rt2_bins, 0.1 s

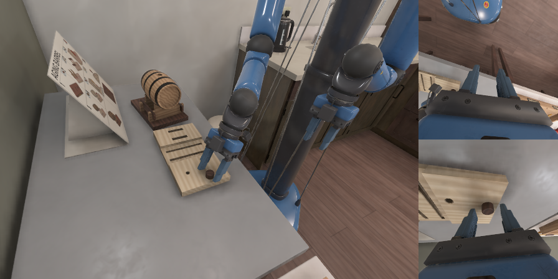R 545 82 44, 46 8 -88, -17 99 0, 52. L 283 224 157, 12 0 -99, -3 100 0, 40. Base. Camera 836 403 515, -51 -59 -63, -80 59 9

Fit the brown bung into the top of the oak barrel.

0 128 128 128 128 128 128 222 128 128 128 128 128 128 146 128 128 128
